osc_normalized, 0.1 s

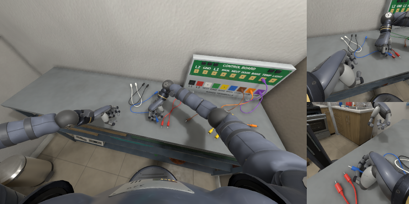R 433 -33 21, -55 -13 -82, -23 97 0, 1, tips 18 35 107, 18 57 109, 7 45 62, -10 42 56, -22 42 50. L 411 182 90, -10 -57 -82, -98 18 0, 13, tips 17 -27 107, 17 -67 107, 7 -44 74, -10 -40 66, -22 -39 60. Base. Head -2 52. Camera 125 -2 595, 62 -2 -79, -3 -100 0

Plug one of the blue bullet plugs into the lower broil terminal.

[-0.002, 0.001, 0.029, 0.000, 0.000, 0.000, 1.00, 0.000, 0.000, 0.000, 0.000, 0.006, 0.004, 0.000, 0.000, 0.000, -0.002, 0.008, -0.001, 0.000, 0.000, 0.000, 0.000, 0.000, 0.000, 0.000, 0.000, 0.000, 0.72, 0.000, 0.000, 0.000, 0.000, 0.000, 0.000, 0.000, 0.000, 0.000, 0.000, 0.000, 0.000, 0.000, 0.000, 0.000, 0.000, 0.000, 0.000, 0.000, 0.000]
